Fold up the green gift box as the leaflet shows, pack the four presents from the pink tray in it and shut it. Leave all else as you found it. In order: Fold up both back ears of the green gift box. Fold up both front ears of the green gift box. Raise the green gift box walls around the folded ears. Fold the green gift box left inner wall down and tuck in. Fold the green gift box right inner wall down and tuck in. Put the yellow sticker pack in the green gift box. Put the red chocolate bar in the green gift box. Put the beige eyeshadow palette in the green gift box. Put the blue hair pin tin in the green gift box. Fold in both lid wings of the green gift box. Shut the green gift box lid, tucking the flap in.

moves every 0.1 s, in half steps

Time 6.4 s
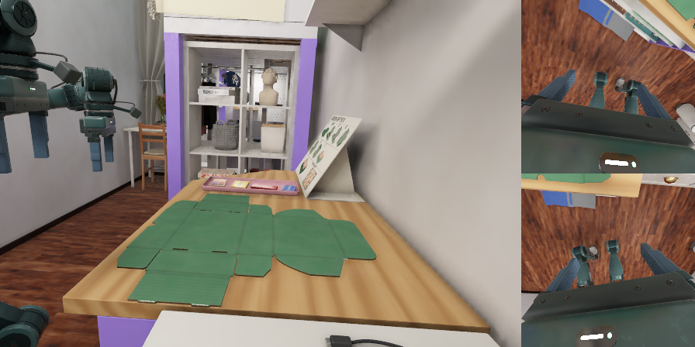C513 R406528361500600499525499403110e393486289 L397544437501600501525501403110e348500494

hold
B503501498
B512505492
B524511483
B535515475
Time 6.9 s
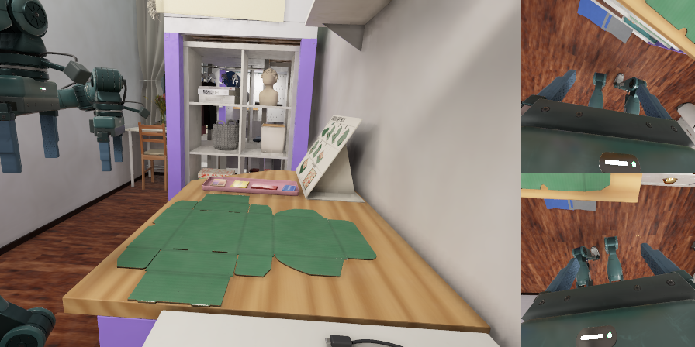C513 R411528362501600499521499402110e395486290 L405543438501600501521501402110e356500497

B544518469
B552521464
B556523461
B557523460
B556523461
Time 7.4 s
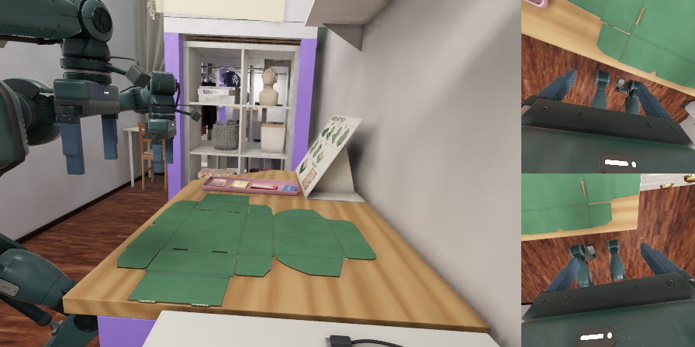C513 R435528365500600499507499400110e407486296 L439544441501600501507501400110e398500506

B553522463
B547519466
B539516472
B529512479
B518508487
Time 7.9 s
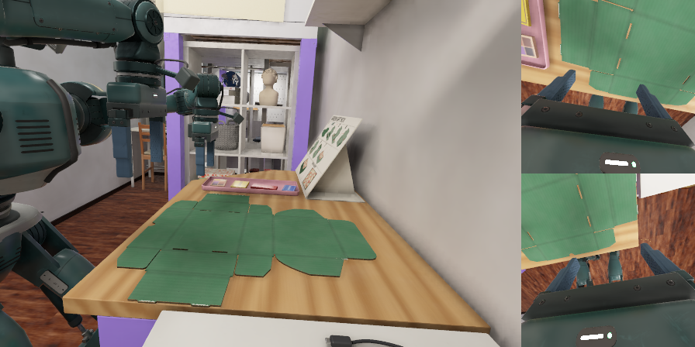C513 R452528364500600499497499400110e419486299 L464544440500600501497501400110e434500508

B507503495
hold
hold
hold
hold
hold
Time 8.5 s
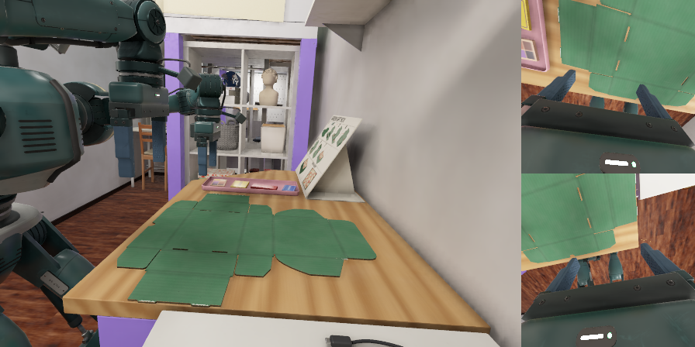C513 R453528364500600499496499400110e419486299 L466544439501600501496501400110e436500508

hold
hold
L506500497498502498500
L514500495495504494500
L521502490493506491500
L531502487491508485500
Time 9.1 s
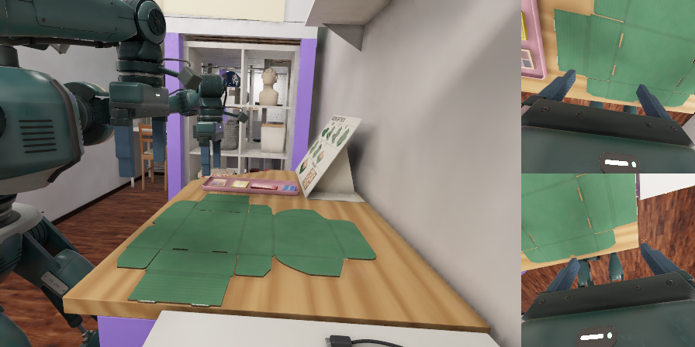C513 R453528364500600499496499400110e419486299 L469544438506600496492497400110e436500509

L543498484488512481500
L553496481486516477500e497504506
L560492478485518471500e495502509
L568486478487520465500e497504506
L574482479486522459500e497508506
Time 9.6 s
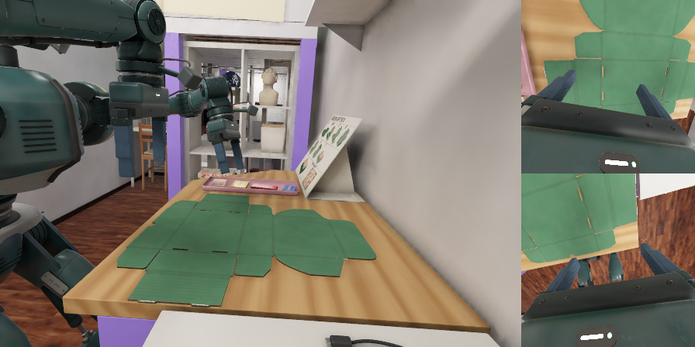C513 R453528364500600499496499400110e419486299 L484542433527595483476489404110e436502510

L582474478488526453500e493510513
L587462480491530449500
L587452482495534442500
L587442486498536436500
L581432489504536429500
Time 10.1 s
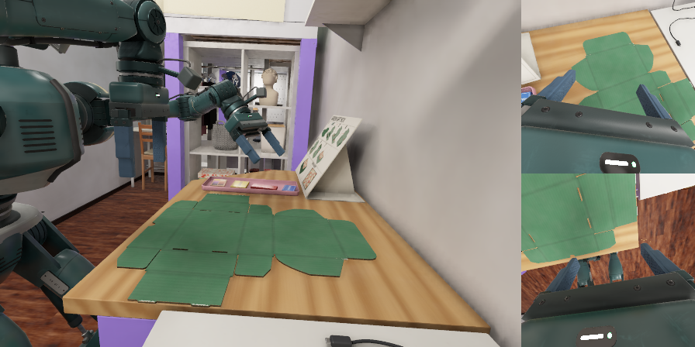C513 R453528364500600499496499400110e419486299 L510529427565566461443508418110e435505512

L574424491511536425500
L564418492517536420500
L550412493522538416500
L534412497530536411500
L518414494536534406500
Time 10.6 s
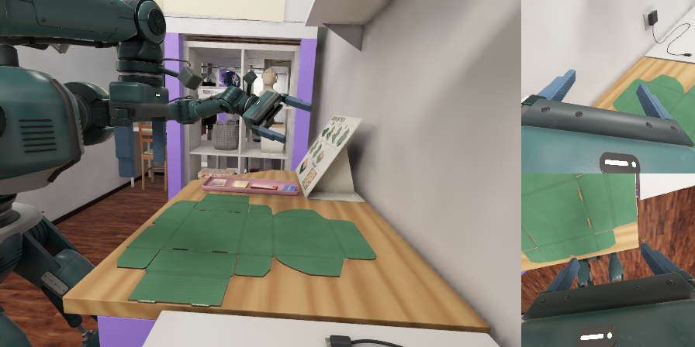C513 R453528364500600499496499400110e419486299 L523506425581517443450570449110e433508515

L499422492541534404500
L483436491545532403500
L467452487551530403500
L454466480557530398500
L445482465564530392500e504510498
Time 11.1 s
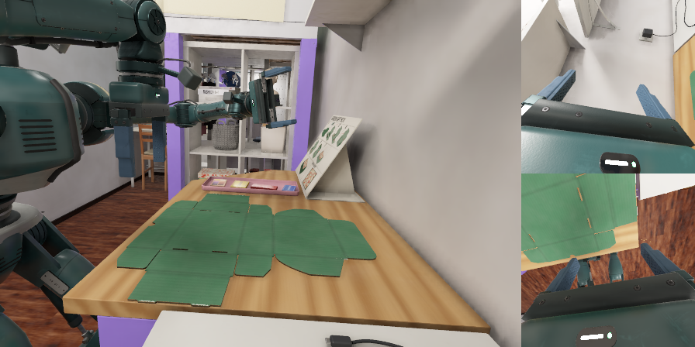C513 R453528364500600499496499400110e419486299 L516492421557483420528596500110e430512518

L441498451570530385500e509496489
L443516443572532385500e516486480
L445538451572534387500e520484476
L448560463570538391500e516482478
L458574480567542398500
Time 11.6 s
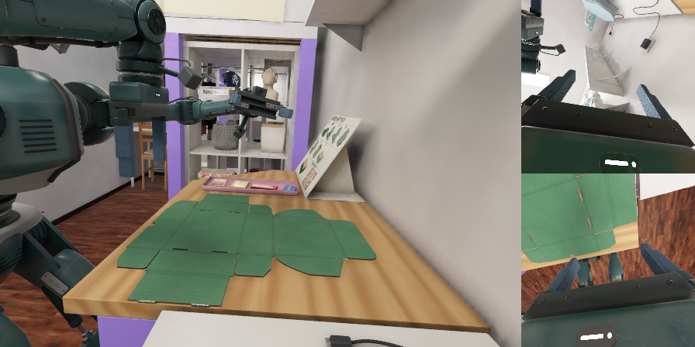C513 R453528364500600499496499400110e419486299 L501501409517507402598509518110e434508513

L468586497568546403500
L477588514566548414500
L485588530565550422500
L494584543562550430500
L501578556561552440500
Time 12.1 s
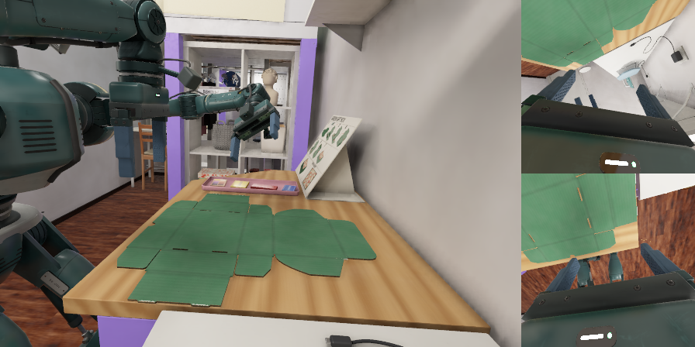C513 R453528364500600499496499400110e419486299 L497525416500560420571444457110e438503507

L508568568560550450500
L512556571556548459500e508486481
L513542573551544469500e510492481
L513532575550542475500e507486483
L513522573546538480500e505484486
